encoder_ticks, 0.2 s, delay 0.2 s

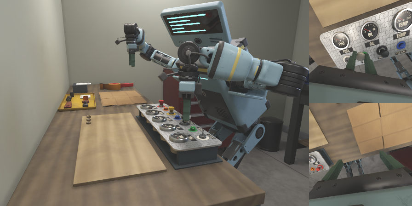R joints 157 58 -87 102 -65 115 -117, 448 -324 1077, 0 0 -100, -22 -98 0, 110. L joints 135 64 -84 101 98 -104 -1, 504 374 940, 0 -1 -100, -63 -78 0, 24. Torso joints 297. Base. Camera 902 950 1152, -42 -88 -24, -90 43 0
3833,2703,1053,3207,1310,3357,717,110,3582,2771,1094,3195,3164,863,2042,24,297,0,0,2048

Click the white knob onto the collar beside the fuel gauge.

3833,2703,1053,3206,1309,3358,717,110,3565,2857,1109,3179,3139,850,1938,0,297,0,0,2048
